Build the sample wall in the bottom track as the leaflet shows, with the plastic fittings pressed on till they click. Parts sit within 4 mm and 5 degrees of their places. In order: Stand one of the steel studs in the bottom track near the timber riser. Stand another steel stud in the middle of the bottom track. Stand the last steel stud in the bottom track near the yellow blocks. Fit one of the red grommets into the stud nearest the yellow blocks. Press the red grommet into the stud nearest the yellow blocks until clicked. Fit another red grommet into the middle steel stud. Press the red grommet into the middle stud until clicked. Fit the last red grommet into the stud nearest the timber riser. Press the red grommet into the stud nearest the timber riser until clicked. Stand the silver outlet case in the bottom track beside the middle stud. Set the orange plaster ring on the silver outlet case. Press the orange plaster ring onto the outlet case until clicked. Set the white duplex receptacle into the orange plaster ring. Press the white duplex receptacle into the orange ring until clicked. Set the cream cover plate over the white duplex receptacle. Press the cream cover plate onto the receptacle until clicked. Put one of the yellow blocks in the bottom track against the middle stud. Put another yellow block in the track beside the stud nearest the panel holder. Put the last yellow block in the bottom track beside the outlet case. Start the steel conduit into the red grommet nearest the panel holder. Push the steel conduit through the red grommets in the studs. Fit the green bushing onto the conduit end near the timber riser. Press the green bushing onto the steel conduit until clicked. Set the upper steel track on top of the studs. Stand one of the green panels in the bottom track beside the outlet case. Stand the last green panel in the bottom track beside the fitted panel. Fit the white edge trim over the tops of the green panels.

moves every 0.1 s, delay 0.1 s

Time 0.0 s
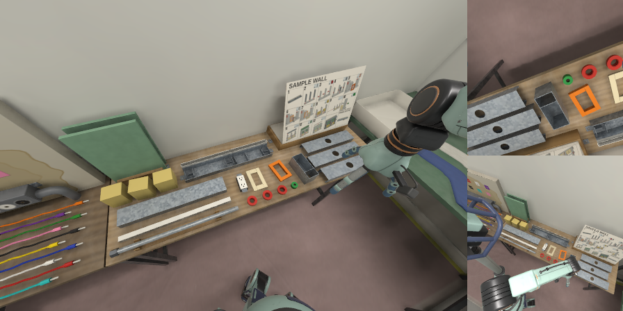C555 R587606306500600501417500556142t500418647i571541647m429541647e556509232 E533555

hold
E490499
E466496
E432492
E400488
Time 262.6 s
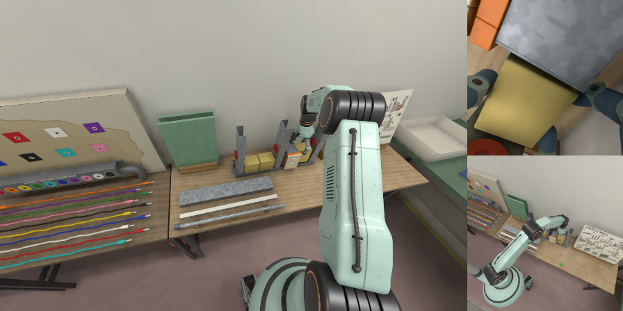C550 R590661405511599498481504598060t500446646i524518645m475517645e565558331 E488550

R500516499
R500510499
hold
hold
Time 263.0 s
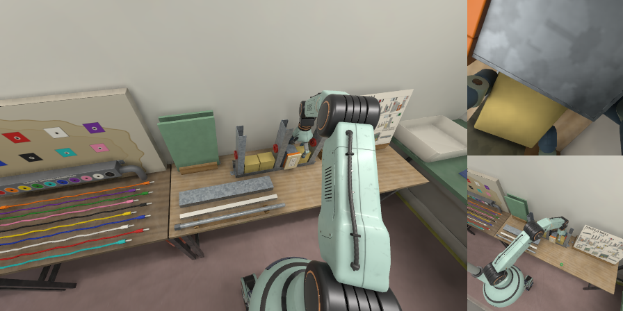C550 R590667404511599498481504598060t500446646i524518645m475517645e566561332 E488550

hold
Rt500506500i498496499m502497499
Rt500501500i499500500m501500500
Rt500498500i502501500m498501500
Rt500496500i504502500m496502500
Rt500490500i516507500m484507500
Rt500483500i527513501m473513501
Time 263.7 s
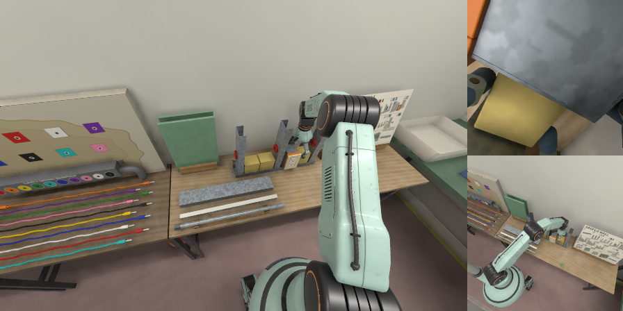C550 R590667404511599499481504598071t500441646i529520646m470520646e566561332 E488550

Rt500489500i523511501m477511501
Rt500498500i515506500m486506500
Rt500506500
Rt500509500
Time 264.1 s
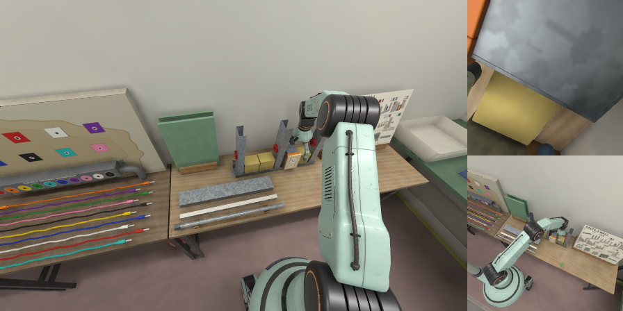C550 R590667404511599499481504598109t500432647i552530647m448530647e566561332 E488550

R500494500m499500500
R500483500
R500474500
R500470500
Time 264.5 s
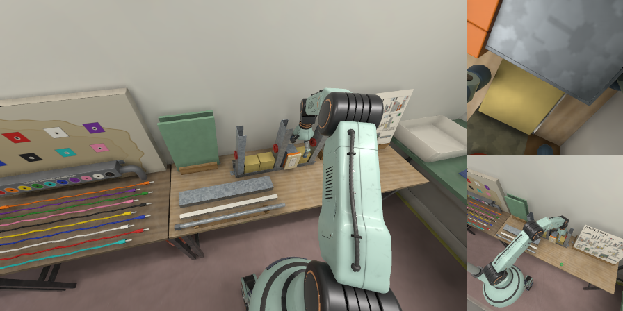C550 R590661404511599499481503598105t500439647i552530646m447530647e565557331 E488550

R499468500
R498464500
R495459499
R490456497
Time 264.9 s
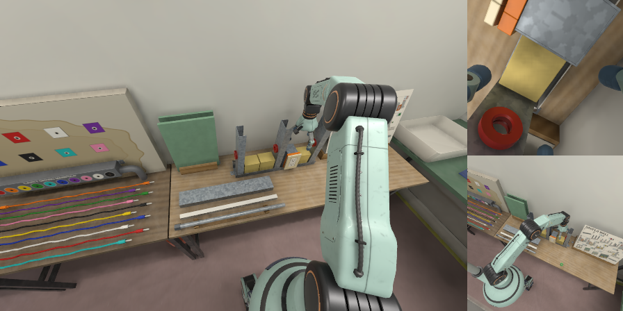C550 R589645404511599499481503598105t500439647i552530646m447530647e564550326 E488550

R487459497
R486468497
R489481498
R495492499
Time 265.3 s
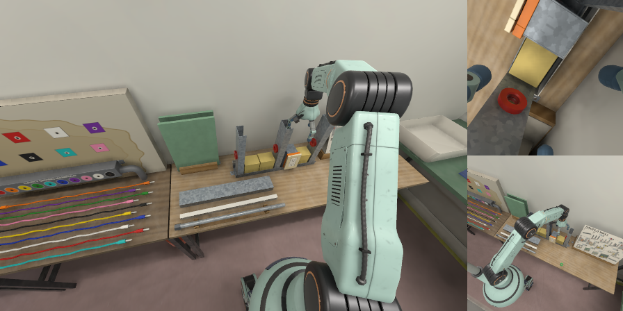C550 R583631403511599499481503598105t500439647i552530646m447530647e561543322 E488550

hold
hold
hold
R502501488
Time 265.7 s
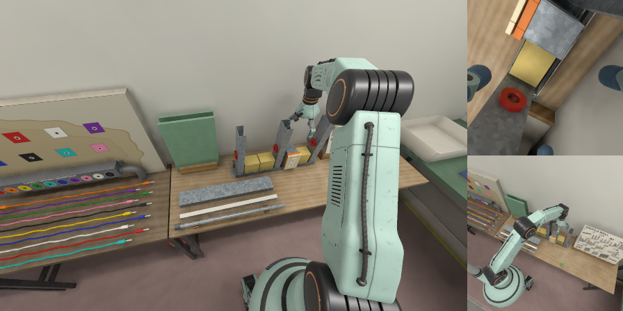C550 R583631403511599499481503598105t500439647i552530646m447530647e561543322 E488550

R505501473
R509499457
R511499445t500505500i494497500m505497500
R505497441500501499500t500511500i489494500m510494500
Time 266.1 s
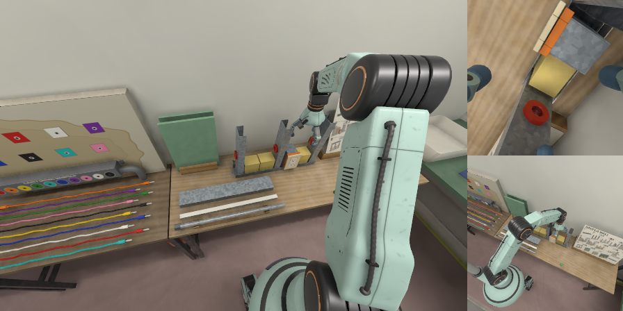C550 R586631389511599499481503598105t500439647i552530646m447530647e561535315 E488550

R494495442500503496500i489494500m510494500
R471491452501507492500t500508500i489494500m510494500
R449489463503509488500t500505500i490494500m510494500
R437492470507509486500t500504500i490494500m510494500
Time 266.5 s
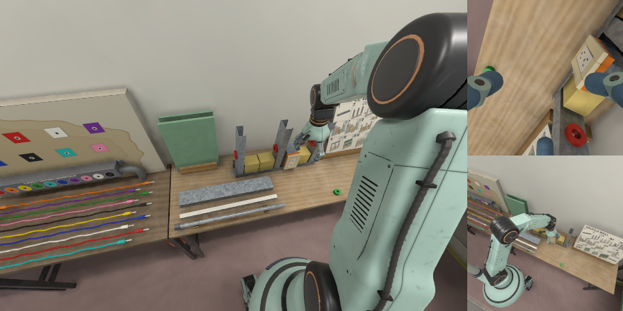C550 R578628367519598500488502599079t500451647i540523646m459524647e556520298 E488550

R435498473510508487500t500511500i490494500m511494500
R437505475511505491500t500512500i490494500m511494500
R437512474512503493500t500512500i496497500m505497500
R439519473512501496500t500511500i496497500m505497500
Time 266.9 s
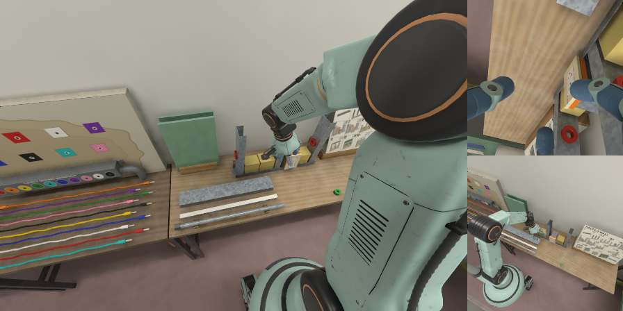C550 R548629355538591514497486599051t500464647i527516646m472516647e541513284 E488550

R441525472511500498500t500503499i496498499m504498499
R447530471509499499500t500505498i491495497m510494497
R449535469507497500500t500502500i499499500m502499500
R452539468506496501500t500505499i497498499m504498499
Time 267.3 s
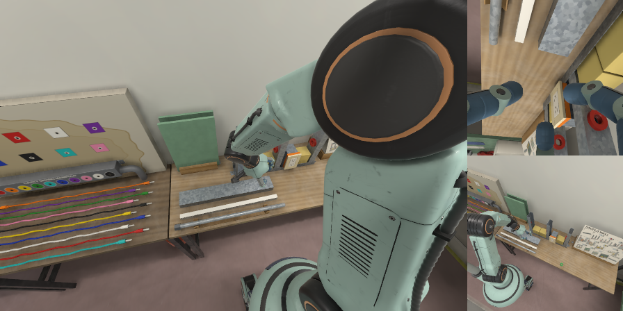C550 R523642342541587529493472596037t500470645i522513645m479512645e528516285 E488550

R456541467504496502500t500499501i502501501m498501501
R460543465503495502500t500500501i503502501m497502501
R463545464502495502500t500499501
R468544466501495502500i502501501
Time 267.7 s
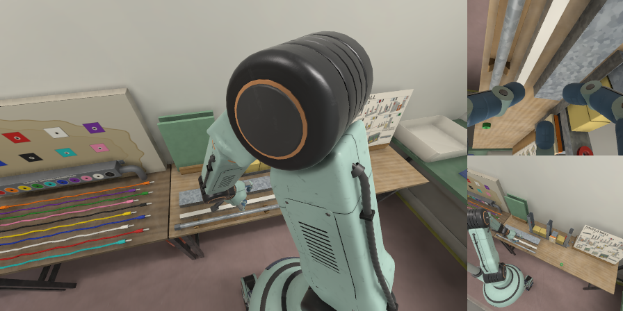C550 R507658330538585536487466593040t500471646i524514646m477514646e514522288 E488550

R473539470501496502500
R481529478500497502500
R489518486500498501500
R495510493
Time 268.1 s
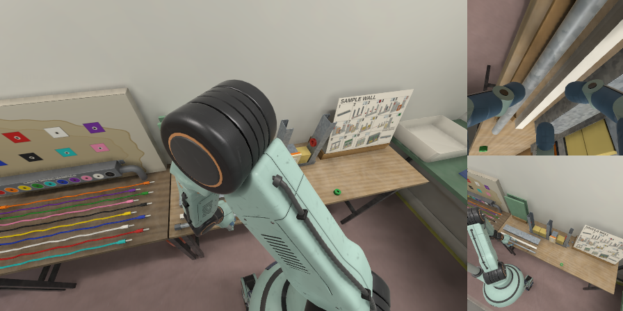C550 R496673318534585539482465592042t500471647i525514647m475514647e494535288 E488550

hold
hold
hold
R500506503
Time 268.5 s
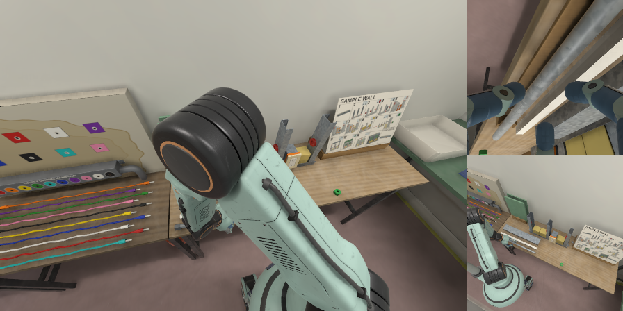C550 R496674317534586539482465592042t500471647i525514647m475514647e493536287 E488550

R499512505
R498515506
R498515506
R499513505
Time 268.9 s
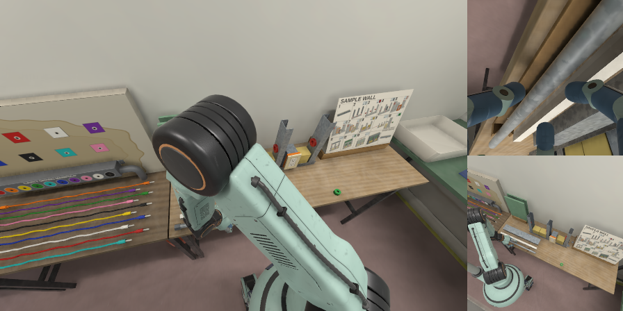C550 R495680320534586539482465592042t500471647i525514647m475514647e490541291 E488550

R499510504500500501500
R499506502
R500503501t500506500i495497500m505497500
Rt500504499i497498499m503498499
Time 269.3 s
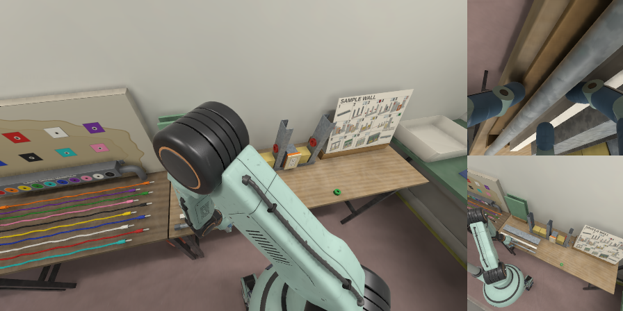C550 R495683321533586539483465592041t500471647i525514647m475514647e489543293 E488550

R500502501500501500500t500511496i486492494m514492494
Rt500519491i477487487m523486487
R499501502500499500500t500526487i472484481m528483481
Ri478486485m521486485
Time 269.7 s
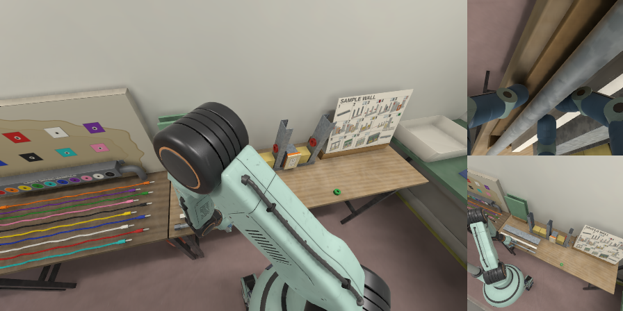C550 R495683321534586539483465592018t500474646i510508641m491508641e489544293 E488550

Ri487489491m513489491
Rm512490491
hold
Rm511490491
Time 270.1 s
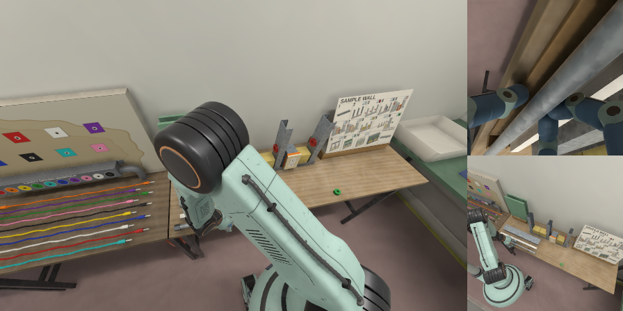C550 R495683321534586538483466592013t500474646i506507639m494506639e489544293 E488550

Ri489489490
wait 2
Ri490489491m510490491
R499498502
R499486502
R498473502502500500500i491490491
R489467504504500501500t500523489i487489490m513489490
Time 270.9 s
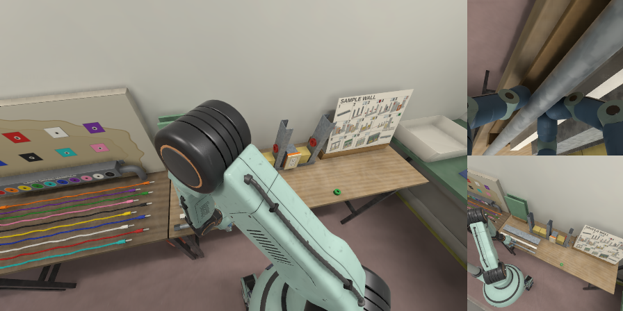C550 R495679321533586539483465592009t500478645i506506639m495506638e492539291 E488550

R476466508507500501500i486489489
R463472513510501502500
R455480516511500502500i485488488m513488489
R451483518512500502500m514488489
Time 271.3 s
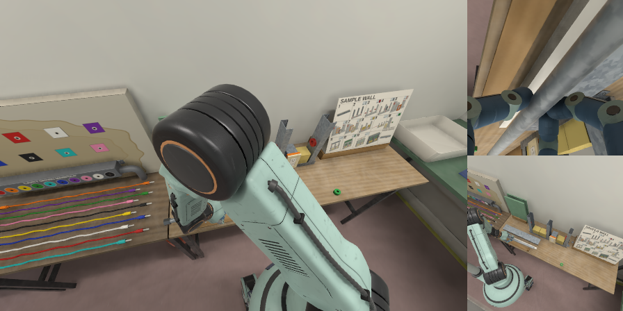C550 R483666326532582548484455588009t500479645i506507639m495507639e492534284 E488550

R453484517513500503500i484489488
R452484517513500503500m513488489
R452484518513500503500
R452484518513499503500
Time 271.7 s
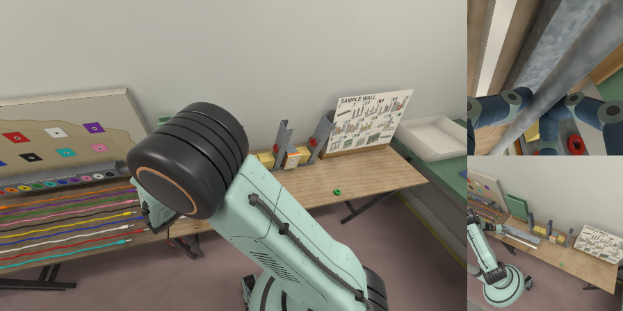C550 R462659334529573562486439578009t500479645i506507639m495507639e485540281 E488550

R451483518513499503500
R452483517513499503500
R453484519513500503500
R461488526511500502500
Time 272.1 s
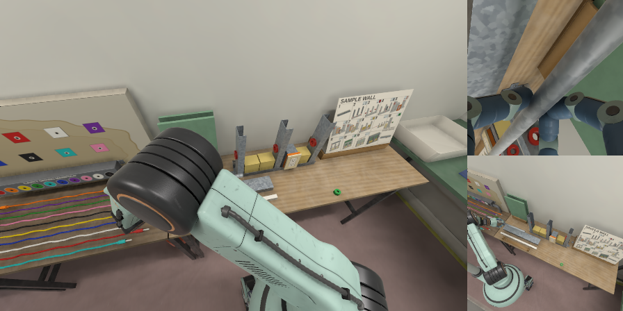C550 R441651342527561575489425565009t500479645i506507639m495507639e478548280 E488550

R470492534509499502500
R485497541506499501500
R499501542i483489487m514488489
R505503539
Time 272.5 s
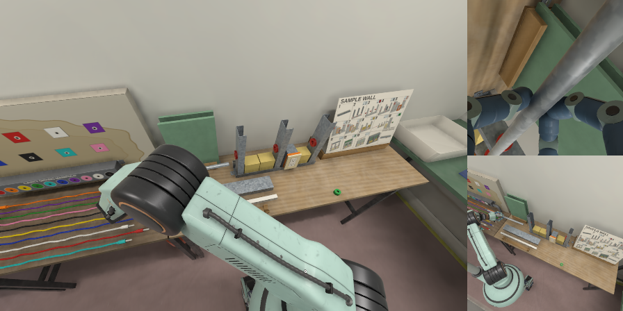C550 R431648355526553581490418557009t500479645i506507639m495507639e475556284 E488550

R505503529
R504502516t500523488i485488489
hold
hold
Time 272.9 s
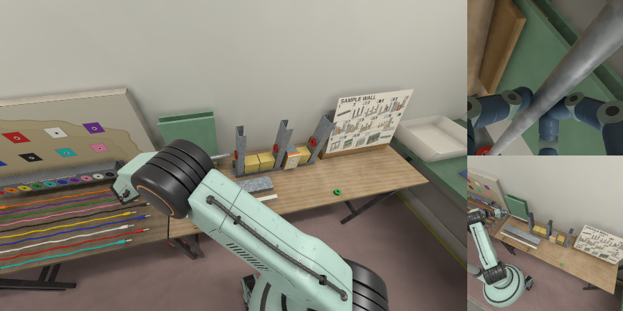C550 R433650368526552581490418556009t500479645i506507640m495507639e476559290 E488550

Ri485488488
R501499500500500501500
R504499501500501502500
R508499501500502502500
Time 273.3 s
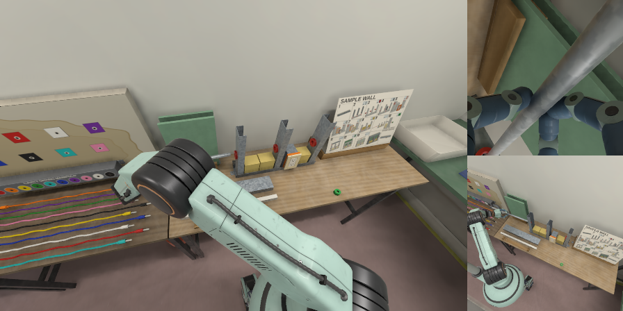C550 R433649368525552581490418556009t500479645i506507640m495507639e476559290 E488550

R509500501
R508500501
R507499501
R507499501
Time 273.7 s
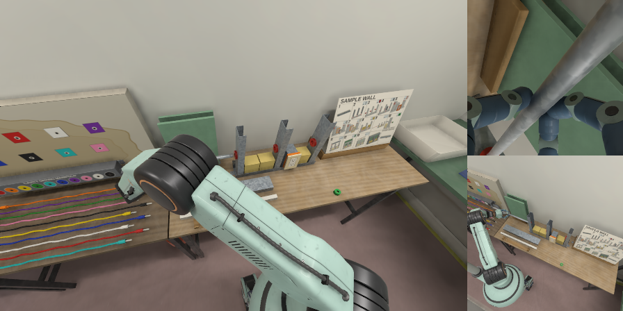C550 R437650369526553581493418556009t500479645i506507640m495507640e478557291 E488550

R508499501
R509500501
R506500501
hold
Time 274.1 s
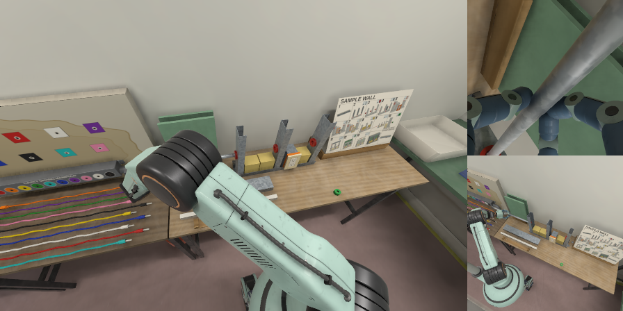C550 R440650369526553581493418556009t500479645i506507640m495507640e479555292 E488550

hold
hold
R509499502
R520499504
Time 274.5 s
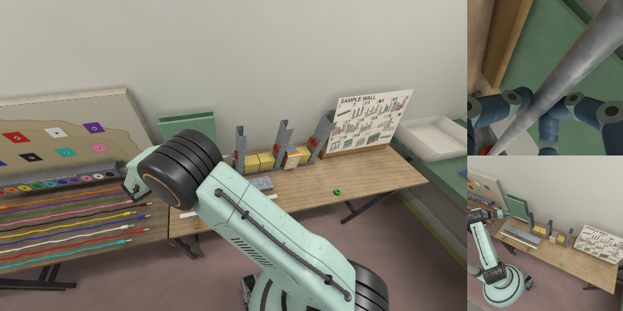C550 R440650370526553581493418556009t500479645i506507640m495507640e479555292 E488550

R529499506
R533500506
R534499506
R534499507
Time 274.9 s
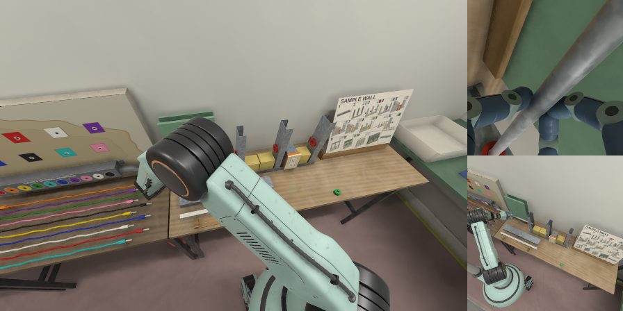C550 R453650372526553581493417556009t500479645i506507640m495507640e486548295 E488550

R535500507
R535500507
R535499507
R534499507
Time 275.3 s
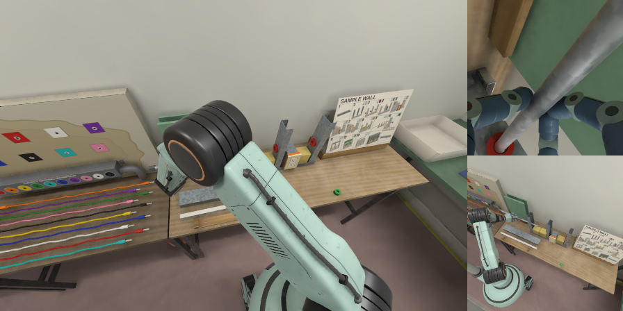C550 R466650375526553581493417556009t500479645i506507640m495507640e491545297 E488550

R535499507
R533499506
R527499505
R520500504t500522488i484488487
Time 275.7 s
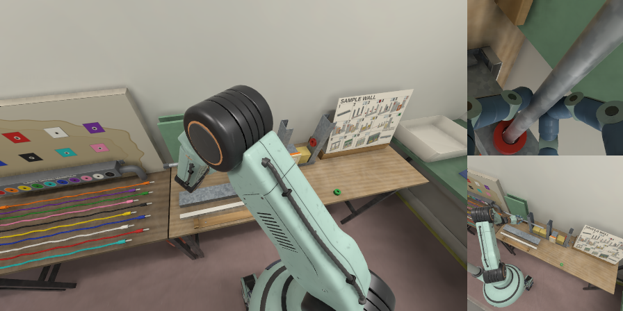C550 R481649378526553581493417556009t500479645i506507640m495507640e499541300 E488550

R515500503
R511499502
R511499502
R510499502
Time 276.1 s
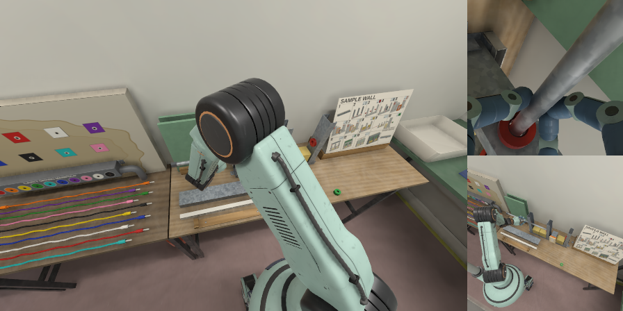C550 R489649379526553581493417556009t500479645i506507640m495507640e503539302 E488550

R506500501
hold
hold
hold
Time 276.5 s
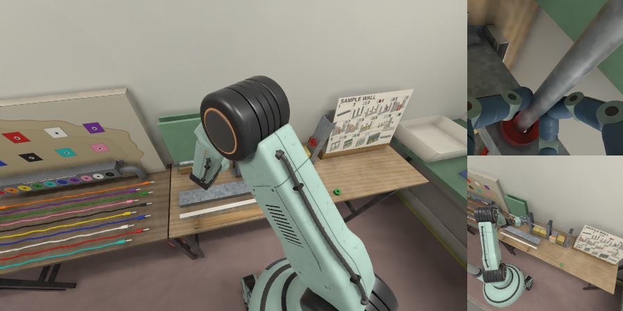C550 R491650380526553581493417556009t500479645i506507640m495507640e504539303 E488550

hold
Rt500512495i491494494m507494495
Rt500499500i499500500m501500500
Rt500498500i502501500m498501500
Rt500497499i503502500m497502500
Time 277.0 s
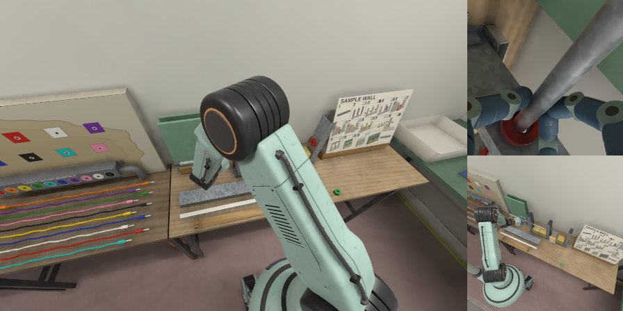C550 R491650380526552581493417556012t500477646i507507641m494507640e503539303 E488550

Rt500495500i509504502m491505502
Rt500494500i512505504m487506504
Rt500495501i512505505m487505505
Rt500499501i509504504m489503504
